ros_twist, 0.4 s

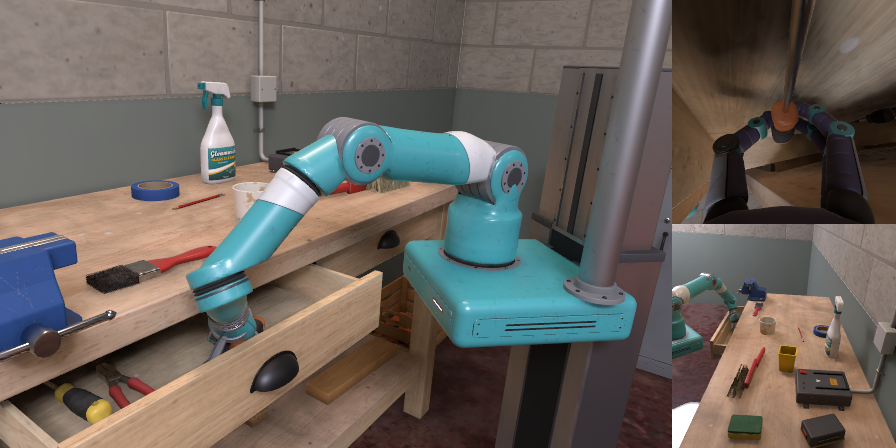R 497 51 747, -9 -62 -78, 93 -33 15, 16, tips 0 -15 121, 10 15 123, -10 15 123. Camera 478 843 1214, -16 -94 -30, -99 16 4

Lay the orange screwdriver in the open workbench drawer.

twist: {linear: {x: -0.036, y: 0.001, z: 0.003}, angular: {x: 0.00, y: 0.00, z: -0.31}}
gripper: {position: 0.001}
thumb: {thumb_x: 0.000, thumb_y: 0.000, thumb_z: 0.000}
index: {index_x: 0.000, index_y: 0.000, index_z: 0.000}
middle: {middle_x: 0.000, middle_y: 0.000, middle_z: 0.000}
